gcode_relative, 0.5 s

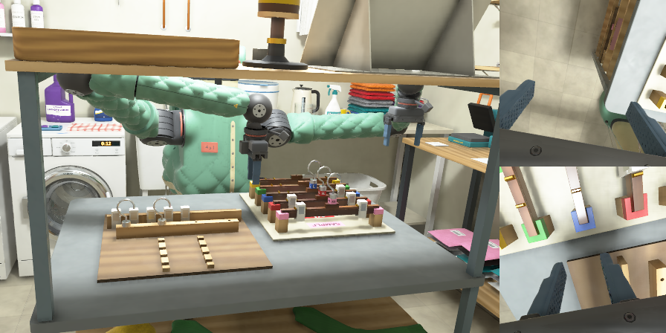R 602 14 120, 0 1 -100, 100 0 0, 42. L 516 564 208, 0 0 -100, 0 -100 0, 110. Base. Camera 1830 -345 500, -93 26 -26, 26 97 5

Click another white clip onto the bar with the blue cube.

T1 G91 G1 X19.3 Y-115.8 Z-17.0
T2 G91 G1 X0.0 Y0.3 Z-0.2
